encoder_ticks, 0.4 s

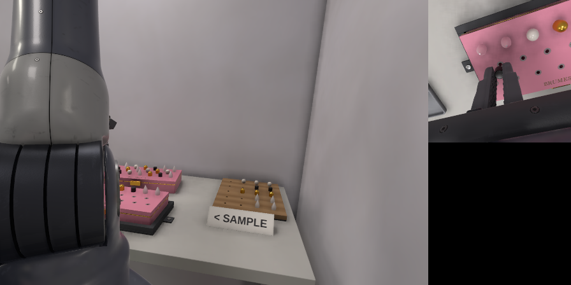R joints -58 28 100 0 51 34, 270 334 942, 0 0 -100, 40 -92 0, 11. Torso joints 507. Base. Camera -51 -260 1174, 83 52 -19, 54 -84 6
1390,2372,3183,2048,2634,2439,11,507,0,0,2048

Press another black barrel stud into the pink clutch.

1391,2400,3194,2048,2595,2438,0,507,0,0,2048
